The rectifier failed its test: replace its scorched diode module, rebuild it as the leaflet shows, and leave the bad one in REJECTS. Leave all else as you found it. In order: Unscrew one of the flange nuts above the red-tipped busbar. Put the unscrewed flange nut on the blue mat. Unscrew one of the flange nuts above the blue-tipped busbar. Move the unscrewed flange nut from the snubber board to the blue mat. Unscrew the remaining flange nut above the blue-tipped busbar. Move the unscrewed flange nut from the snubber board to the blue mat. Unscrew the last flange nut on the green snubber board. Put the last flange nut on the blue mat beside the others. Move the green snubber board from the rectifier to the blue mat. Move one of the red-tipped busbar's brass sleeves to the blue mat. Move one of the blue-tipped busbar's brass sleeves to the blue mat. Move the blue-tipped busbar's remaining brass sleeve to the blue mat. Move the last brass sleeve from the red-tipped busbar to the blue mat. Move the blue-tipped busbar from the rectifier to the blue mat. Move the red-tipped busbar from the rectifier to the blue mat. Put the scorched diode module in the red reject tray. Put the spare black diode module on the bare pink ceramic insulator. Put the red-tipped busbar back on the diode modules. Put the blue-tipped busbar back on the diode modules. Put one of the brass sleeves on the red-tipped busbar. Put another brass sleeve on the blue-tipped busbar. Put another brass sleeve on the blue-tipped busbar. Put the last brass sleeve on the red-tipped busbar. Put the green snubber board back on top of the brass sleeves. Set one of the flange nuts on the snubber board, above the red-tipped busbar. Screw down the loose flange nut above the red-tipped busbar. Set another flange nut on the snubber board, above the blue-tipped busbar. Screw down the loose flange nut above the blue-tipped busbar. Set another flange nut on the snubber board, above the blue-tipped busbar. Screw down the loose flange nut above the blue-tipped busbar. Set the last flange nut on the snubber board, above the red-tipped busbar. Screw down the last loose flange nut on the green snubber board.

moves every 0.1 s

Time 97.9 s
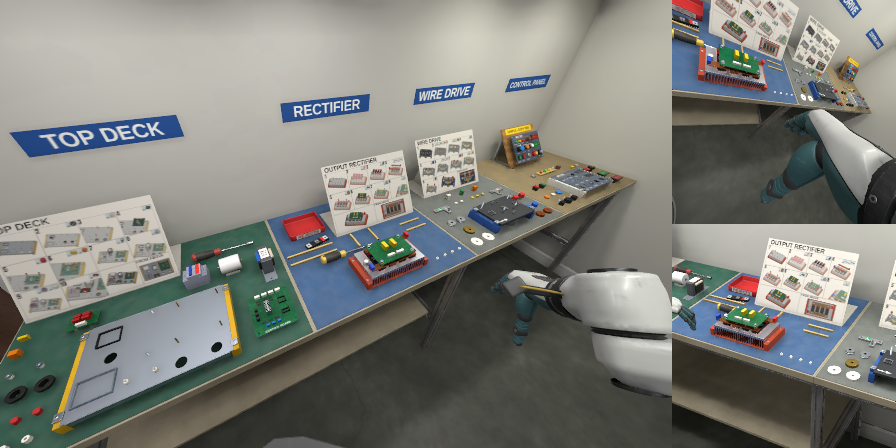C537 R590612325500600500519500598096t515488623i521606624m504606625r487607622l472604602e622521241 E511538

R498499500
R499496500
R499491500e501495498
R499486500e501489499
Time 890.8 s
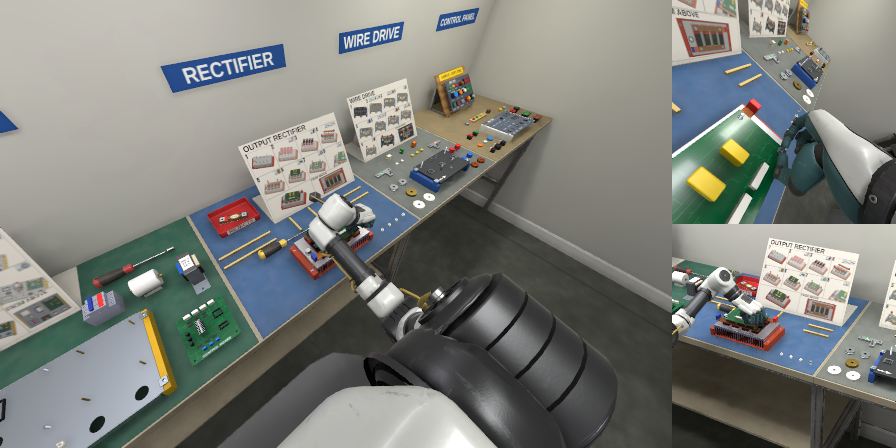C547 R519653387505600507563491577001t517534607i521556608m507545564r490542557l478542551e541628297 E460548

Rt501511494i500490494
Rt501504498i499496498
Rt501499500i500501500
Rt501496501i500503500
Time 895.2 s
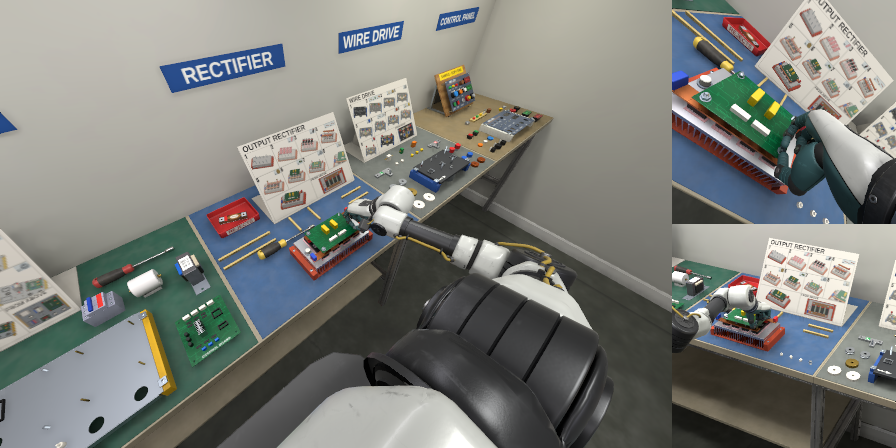C547 R517653388495600507435492575000t517535606i522556608m506544566r490541559l478541553e589597307 E460548

R499499497500538500500t502510495i501488493m500501498r500501498
R499498497501543500500t502508496i497491495
R499498497501549500500t502505498i495495497
R499499498500555500500t502503499i495497498m500499502r500500501l500499501
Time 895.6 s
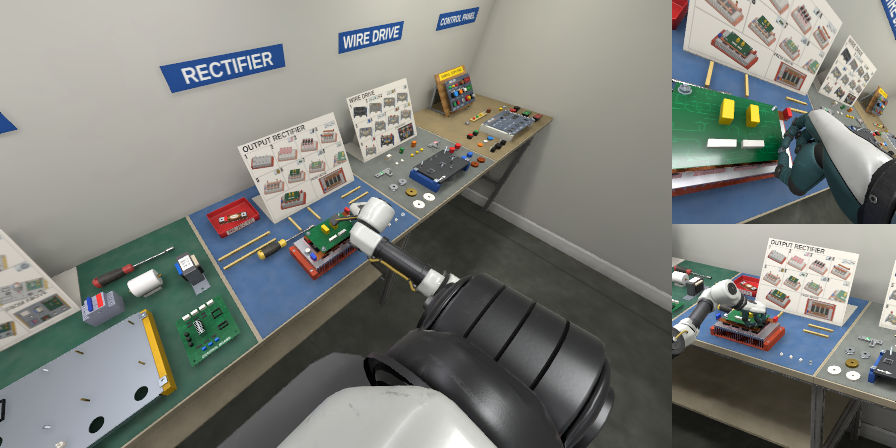C547 R518653387499600509493491599000t517535606i519556609m506545564r490542558l478541552e574616297 E460548

R500499498500559500500t501503498i500495497m500499503r500499502l501499502
R500499498500560499500
R499499498500547499500t500504498m500500503r500500502l500500502
R498498498500524499500
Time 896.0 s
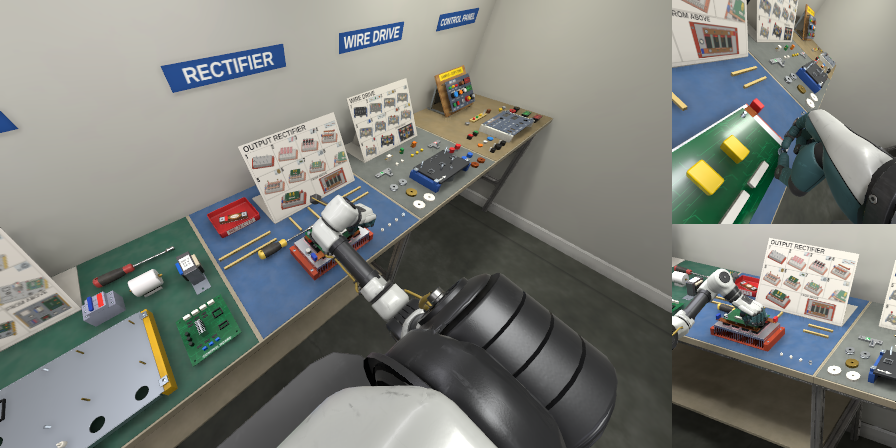C547 R519653387505600508561491579000t516535606i519556608m506544568r490541560l479540555e544628296 E460548

hold
R499498499499501499500
hold
hold
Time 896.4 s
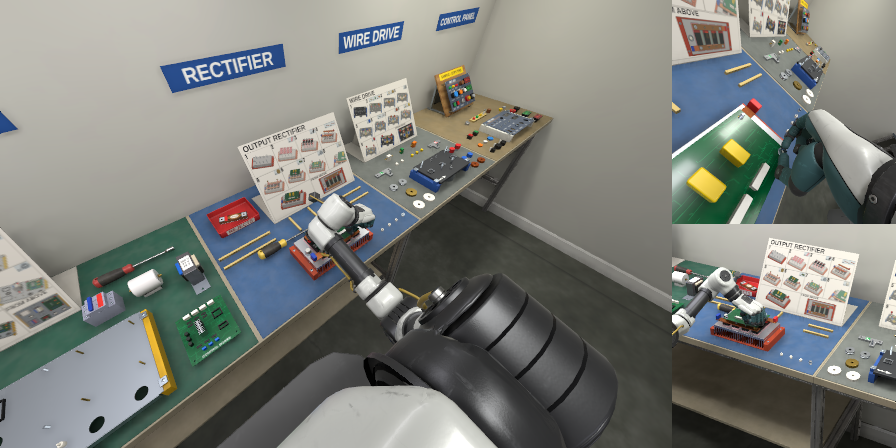C547 R518653386506600507563491577000t516535606i519556608m506544569r490542561l478540555e540628297 E460548

Rt500502499i500498499
Rt501500500i500499500
Rt500498500i500502500
Rt500495500i500504500
Rt500495501i500505500
R500499499t500499500i499505500
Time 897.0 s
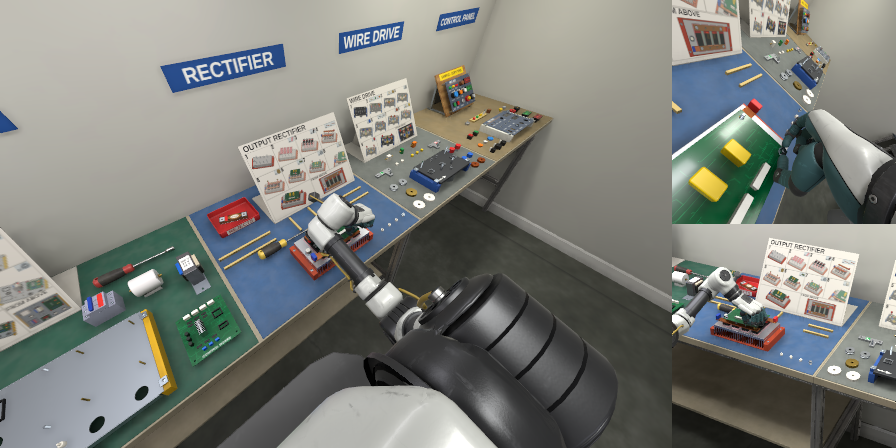C547 R518653387506600507563491577007t516530607i519559609m506544569r490542561l478540555e540628297 E460548

Rt501501500m500500503r500500502l500500502
Ri499501499m500500504l501499503
R500498500500487500500m500500504
R500497501500464500500t501501500r500500502l500499502
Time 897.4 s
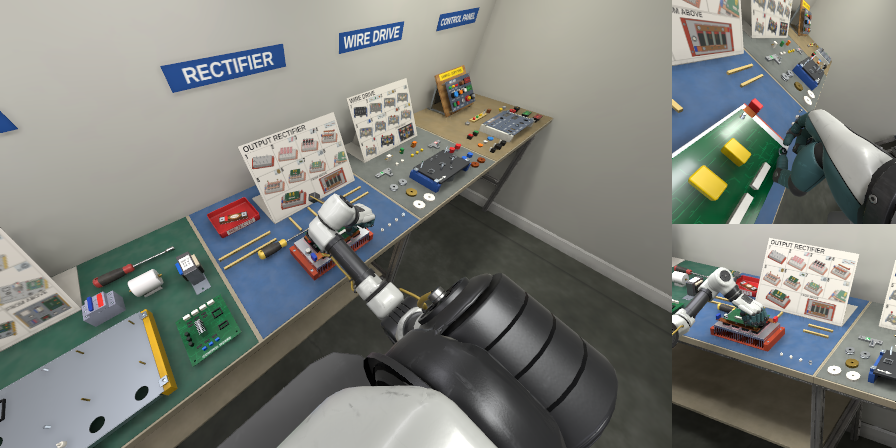C547 R518653387505600507558491581007t517531607i518562608m506544573r490542563l479539558e542628296 E460548

R501496501500447500500
R501496500500441500500m500500501l500500501
R499496499500442501500r500499501
R497497499500446501500
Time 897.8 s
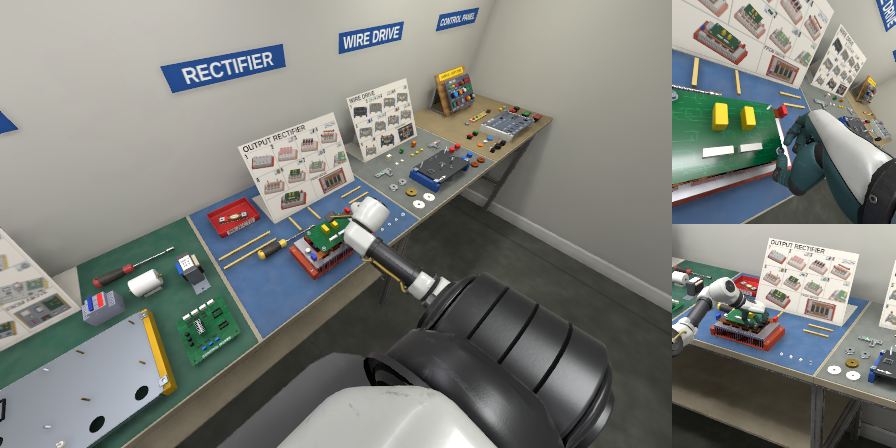C547 R518653388500600508484492598006t517532607i518562608m506543574r490541565l478539559e574616298 E460548

R496497500500451501500r500499501
R496498500500458501500
R497498501500465501500
R498498501499468501500
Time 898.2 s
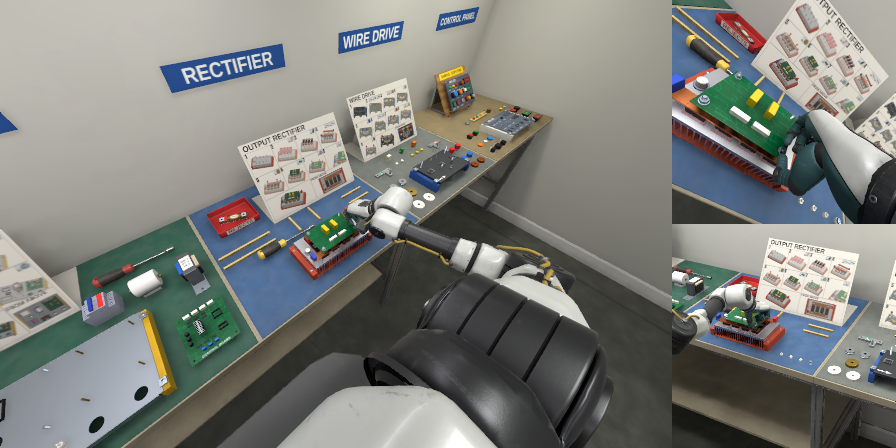C547 R517653387495600507430492571006t517532607i518562608m506543574r490540565l479539559e589597307 E460548

R499498501499469501500
R499499500500469501500
R498499500500469500500
R498499500500469500500
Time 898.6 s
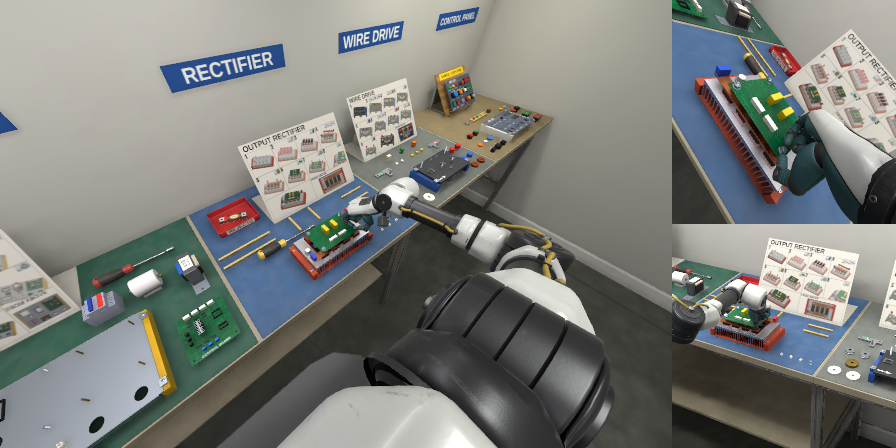C547 R517653387493600503406492534006t517532607i518562608m506543574r490540565l479539559e587592314 E460548

R497498499500473501500
R498498499500484501500
hold
hold
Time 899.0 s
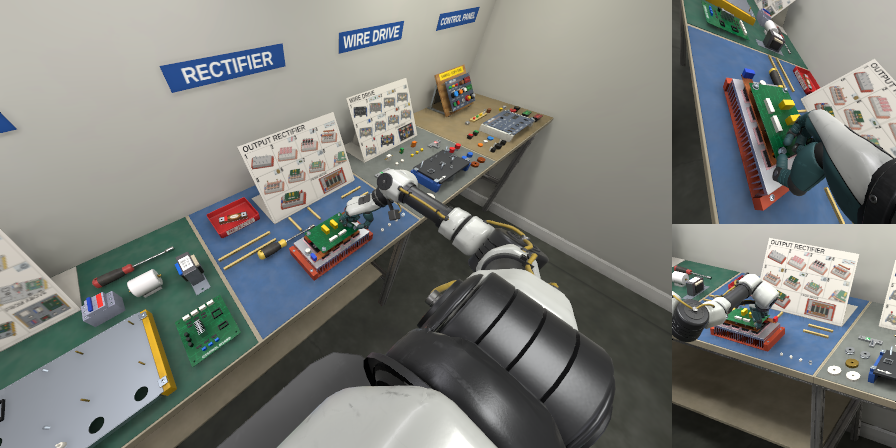C547 R517653387491600501401491509006t517532607i518562608m506543574r490540565l479539559e581595317 E460548

hold
Rt500505500i500495500
R499499499
Ri501495500
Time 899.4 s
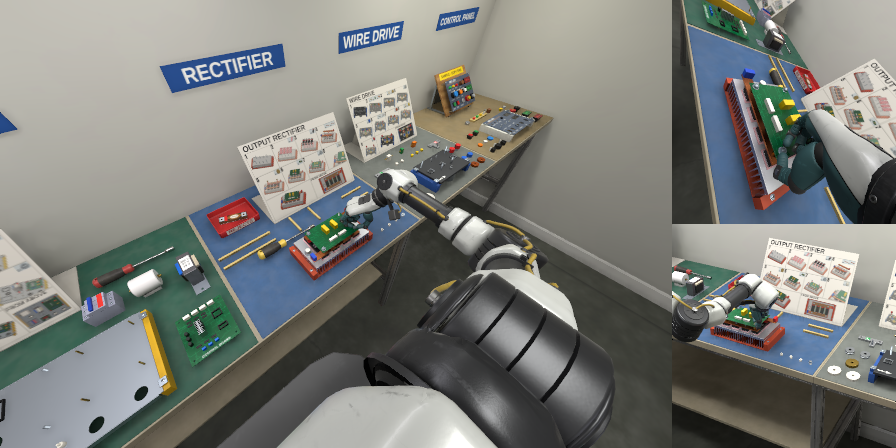C547 R517653387491600501401491509001t517535607i518559608m506543574r490540565l479539559e581595317 E460548

Rt500497500i501495500
Ri500499499
Rt501502497i501496497m500500499
R500499499500505499500t501504497i501496497m500500497r500500498l500500498
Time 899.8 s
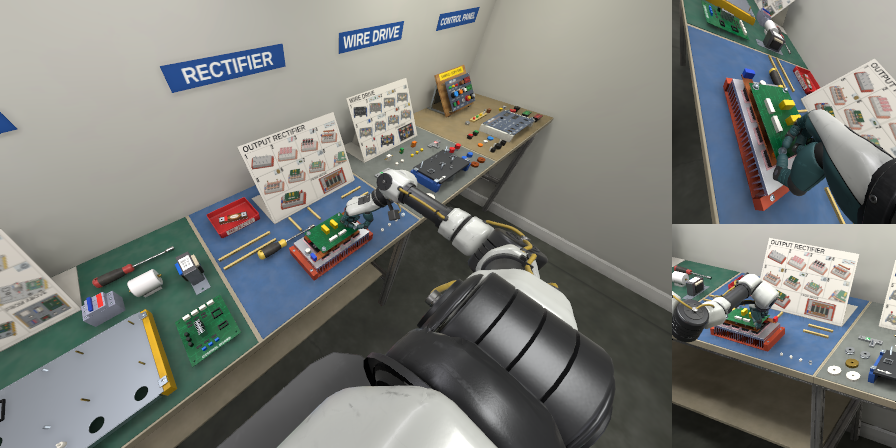C547 R516653387491600501401491509002t517533606i519557608m506543574r490540565l479539559e581596317 E460548

R501499499500516499500t501505498i501495498r500500497
R501498499500526500500t501506498i501494497m500500497l501500497
R501498498500531500500i501493497m500500497r500500497
R500499498500532500500t501507497i501492496m500500497l501501498
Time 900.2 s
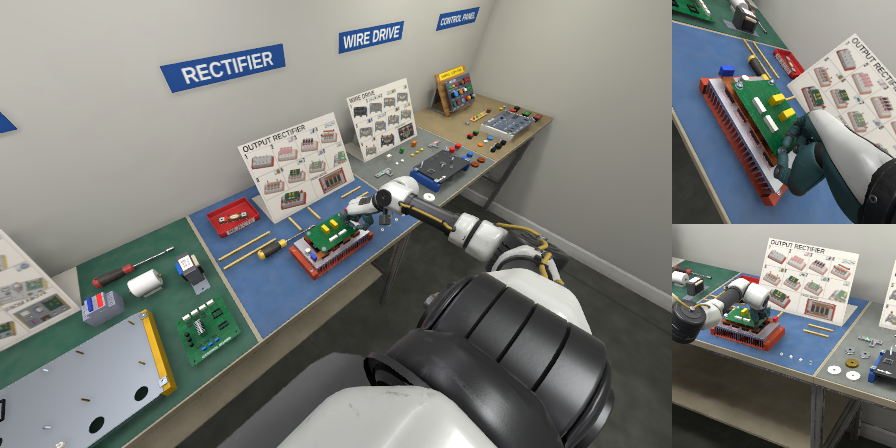C547 R517653387493600503409492540001t517535606i519557608m506544570r491540562l479539556e588592313 E460548

R500499498500532500500i501491495m500500497r499501498l500501498
R500499498501532501500
R500498498501532500500t501508496i502490495m500501498r500501498l500501498
R500499498500536500500
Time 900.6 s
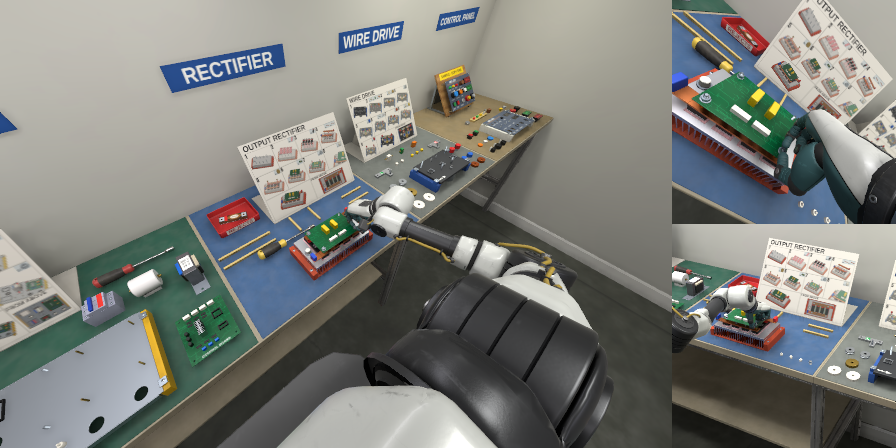C547 R517653387495600507435492576001t517535606i518557608m506544567r490541560l479541554e588598306 E460548

R500499498500542500500
R500499498501546500500t501510495i502489493m500500499r499501498l500500499
R500499498501553499500
R500499498500558499500t502511494i503488492m500500498l500500499
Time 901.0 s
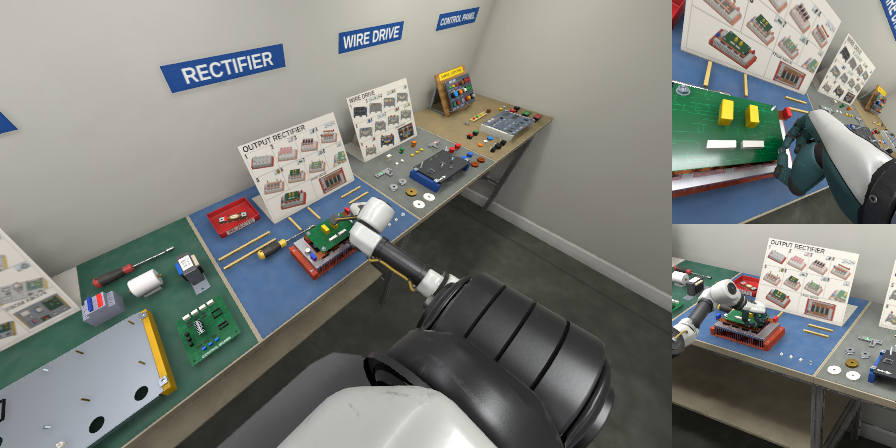C547 R518653387499600509495491599001t518535607i518556609m506544565r490542558l478541553e570619296 E460548

R499499498500560499500
R499499498500556499500t501512493i503488492r500501499l500501499
R498499498500534499500
R498499499500513499500
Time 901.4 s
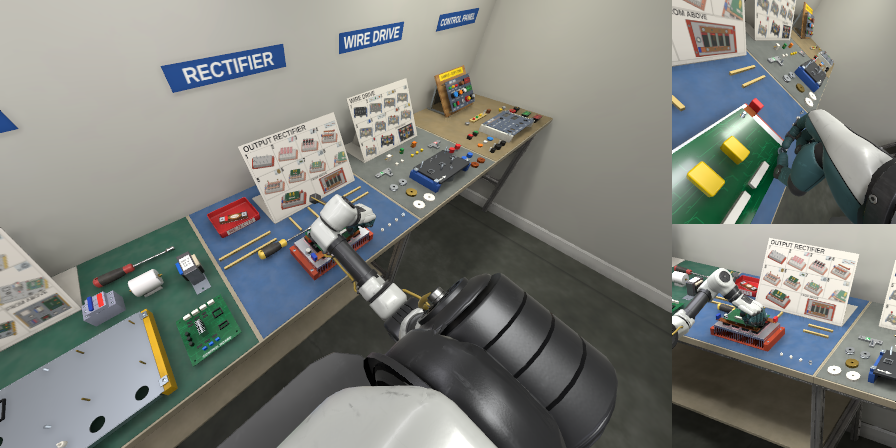C547 R519653387505600507561491578001t517534606i518556608m506544564r490543557l478542552e542628297 E460548

hold
Rt502508496i502491494
R499499499t501505498i501494497
Rt500502499i500498499
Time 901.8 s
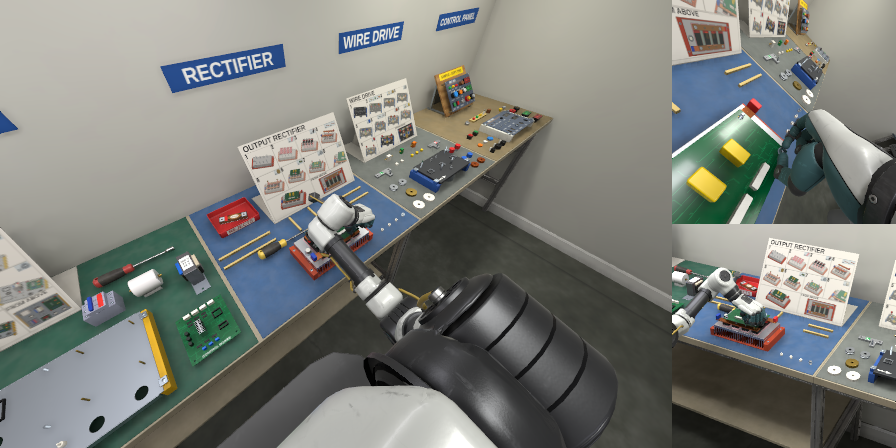C547 R518653387506600507563491577001t517534607i518556608m506544564r490543557l478542552e540628297 E460548

Rt500499500i500501500
Rt500496502i500504500
Rt500495501i499505500
Rt500496500
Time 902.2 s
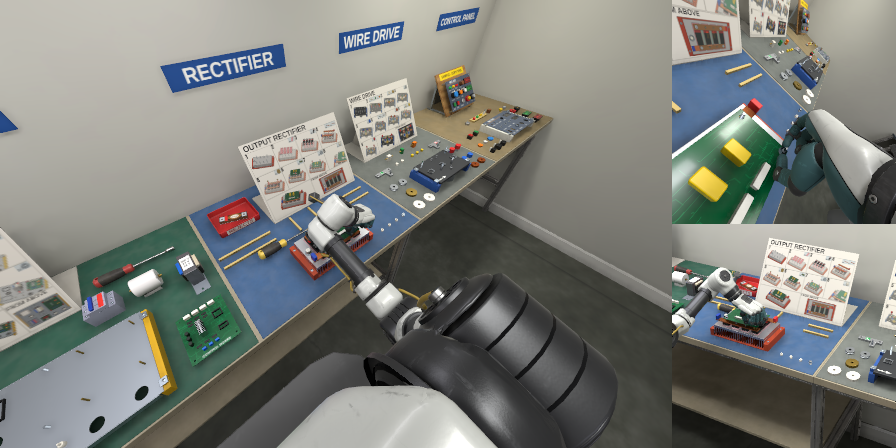C547 R518653386506600507563491577006t517531608i518560608m506544564r490543557l478542552e540628297 E460548

Rt500500499i499503500m500499505r500500503l501498503
Ri500502499m500500506r500500504l500499503
R500498499500495500500i500501499m500500506r500499504l501498505
R500497500500474500500m500500505r500500503l500500503
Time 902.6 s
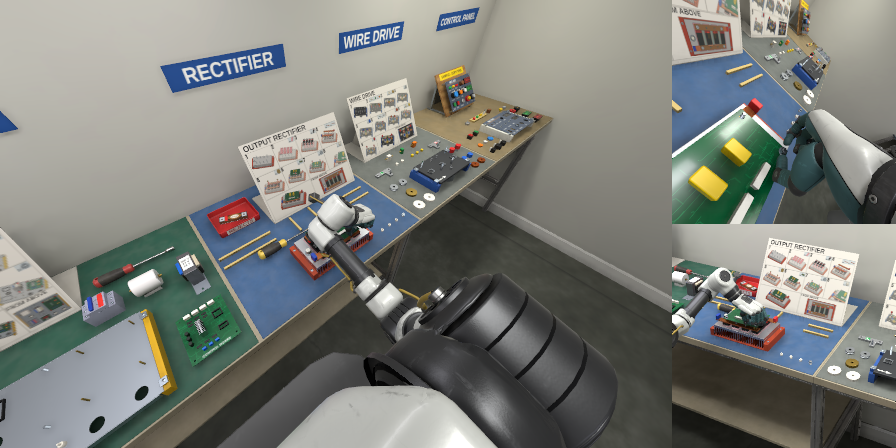C547 R518653386506600507561491579007t517531607i518563608m506544570r490542560l478540555e541628297 E460548

R500496501500452500500m500500502r500497504
R501495501500441500500m500500502r500498504l500500502
R500496500500441501500m500500502
R498497499500445501500r500500502
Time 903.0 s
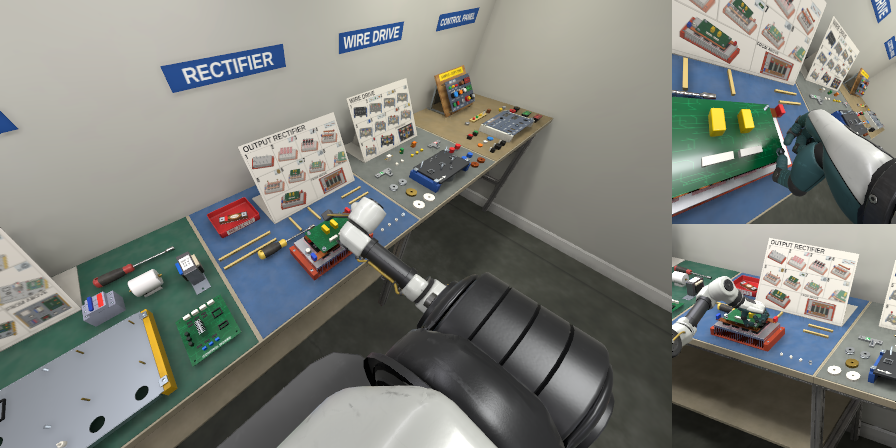C547 R518653388501600509491491599007t517531607i518563608m506544573r490540565l478540558e571619297 E460548

R496498499499449501500
R496498500499455501500l501499501
R497498501500463501500
R498498501500467501500
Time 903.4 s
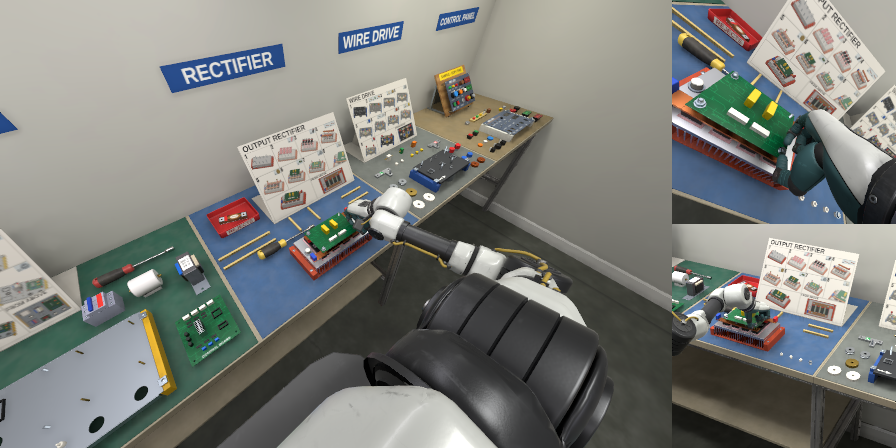C547 R517653387495600507433492574007t517531607i518563608m506543574r490540566l479539559e589598306 E460548

R498498501500469501500
R499498501500470501500
R499499500499469500500
R498499499499469500500
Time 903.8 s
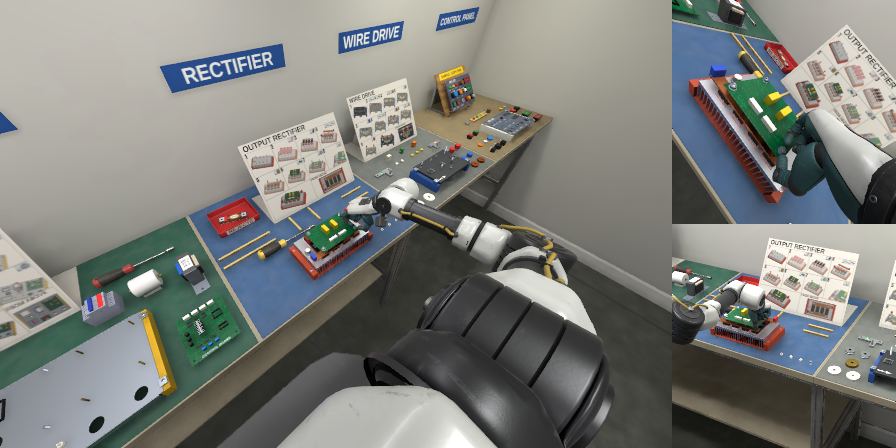C547 R517653388493600504408492538007t517531607i518563608m506543574r490540566l479539559e587592313 E460548

R497499499500469501500
R497499499500479501500
hold
hold
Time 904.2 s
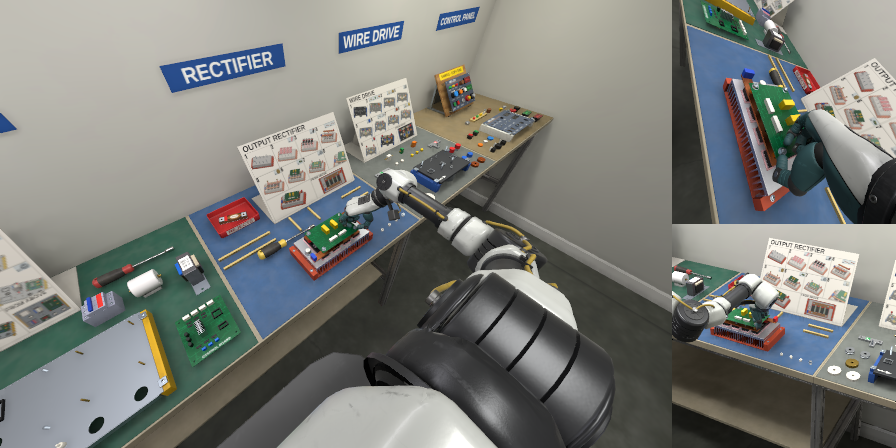C547 R516653387491600501401491509007t517531607i518563608m506543574r490540566l479539559e581596317 E460548

hold
Rt501505500i501495500
R500498499
Ri500495500
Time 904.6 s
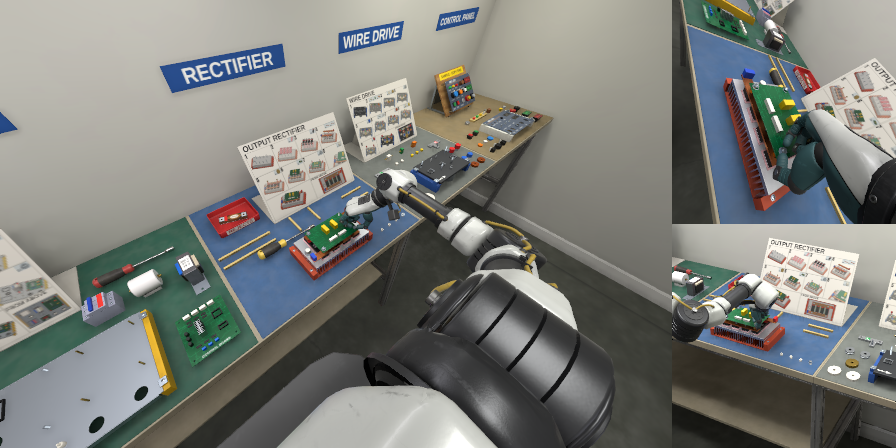C547 R516653387491600501401491510003t518534607i519559608m506544574r490540566l479539559e581596317 E460548

Rt500498499i500495500
Ri501495500
Rt500500499i500498499
Rt501504498i501496497m500500498r500501498l500500498
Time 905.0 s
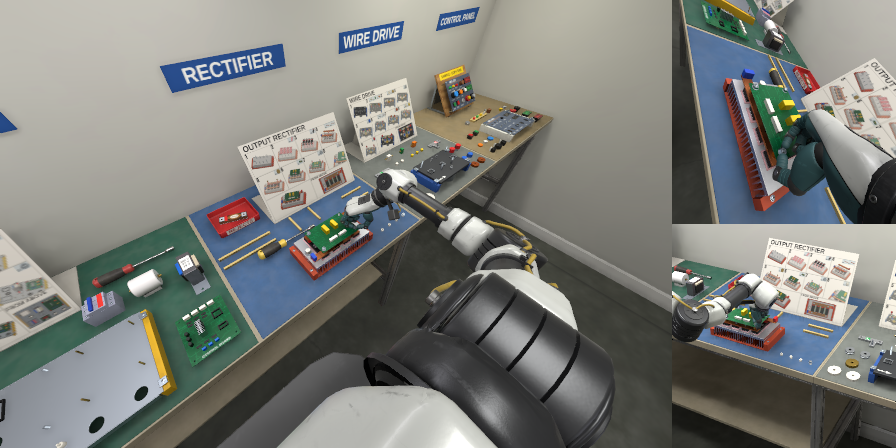C547 R516653387491600501401491510002t518533606i519556608m506544574r490540566l479539559e581596317 E460548

Rt501505498m500500497r500500497
R500499499500505500500t500507497i501494496m500500497r500500497l500500497
R500499499500517499500i501492496m500500497r500500497
R501499499500527499500t500506498i501493497m500500497r500500497l501501498
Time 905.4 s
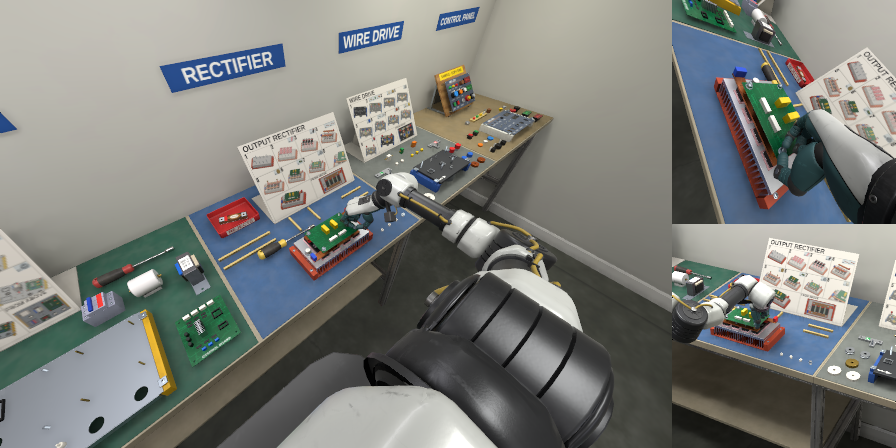C547 R517653387493600502403492525001t517534606i518557608m506544570r490540562l478539556e584594316 E460548

R501499499501531500500t501506497i502492496m500500497r500500497l501501498
R501499498501532500500t501508496i502491495m500500497r500500497l501501498
R501499498500531500500t501509495i502490494m500500497l500501498
R500499498500532501500m500500497r500501497l500500498
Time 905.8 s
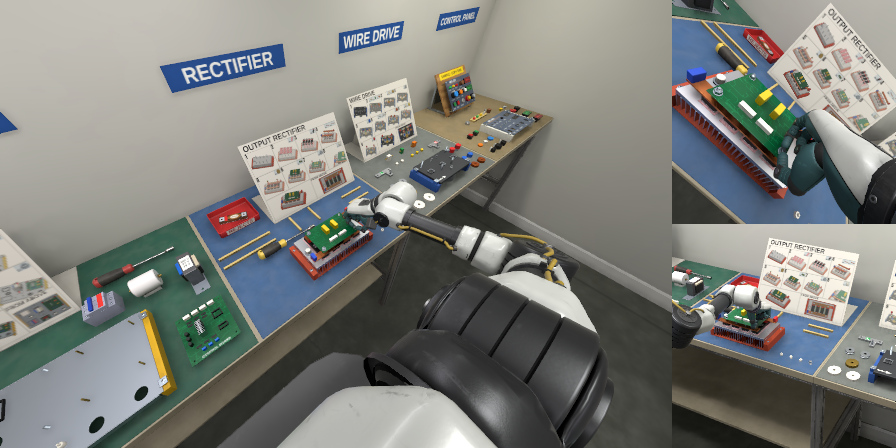C547 R517653387494600505424492564001t518534606i519557608m507544566r490540559l479541553e589594309 E460548

R500498498501533500500t501510495i501489494l500501498
R500499498501536500500t501511494i502489493m500501498
R500499498501542500500i503488493r500501499
R500499498501547500500t501512493i502487492
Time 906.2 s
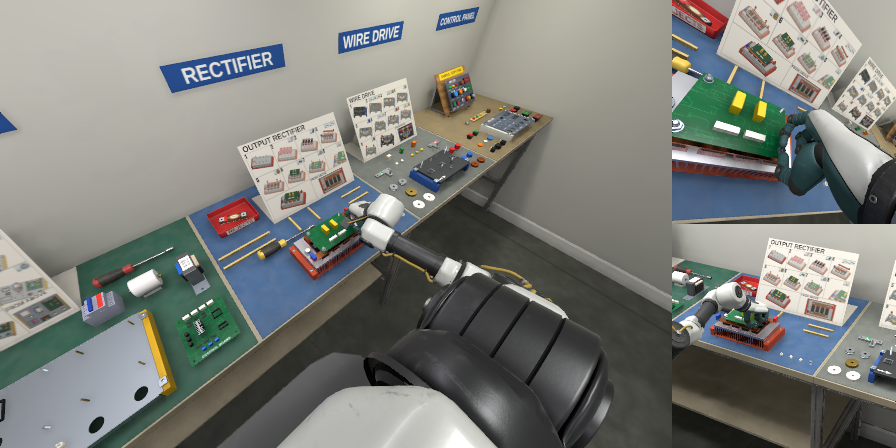C547 R518653387497600508469491595000t516535606i524556608m507545563r490541557l479541552e582608300 E460548

R499498497500553500500
R500499498500559499500t503510494i499489493r499501499
R499499498500560499500t502507496i502492495r499501500
R498498497500553499500i501493496m500500501l500500501
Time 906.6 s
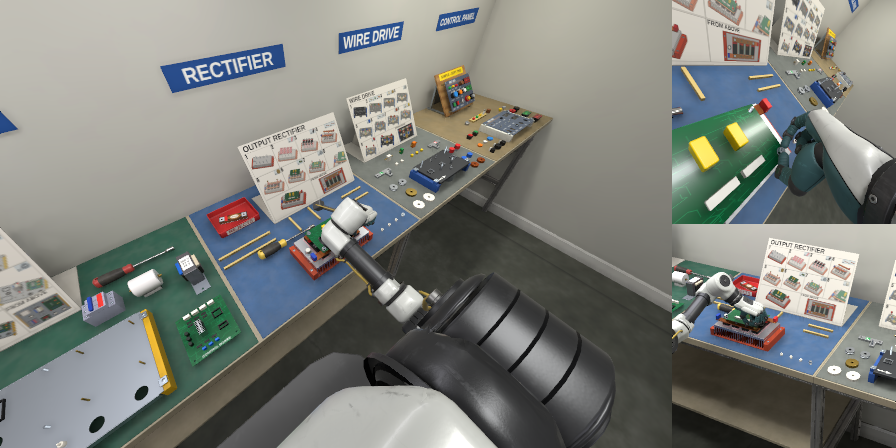C547 R519653387504600508548491587000t516535606i520556608m507545563r490542557l478541552e551627295 E460548

R497498498500531499500
R497498499500511499500t503508496i501492495m500500502r500500501
R498498499500502500500t503510495i502490494
hold
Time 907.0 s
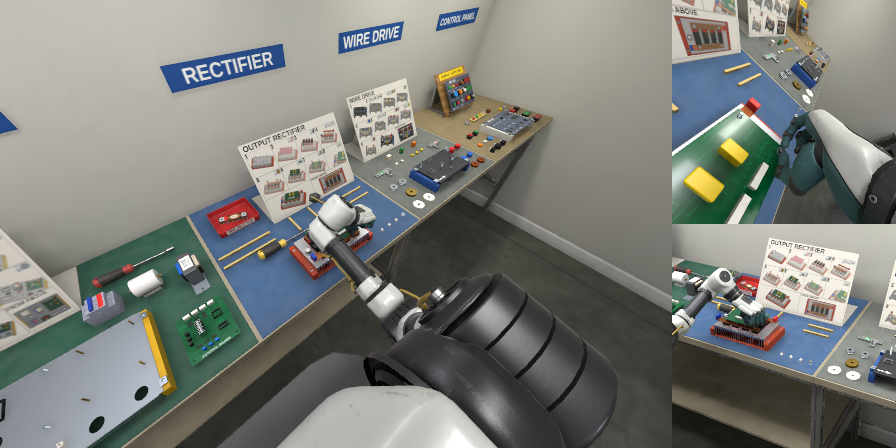C547 R519653386506600507563491577000t516536606i522555608m506545565r490542558l478542553e540628297 E460548

hold
Rt502507497i497491495m500500499
Rt501501500i497498499m500500499
Rt501498500i500502500m500500501
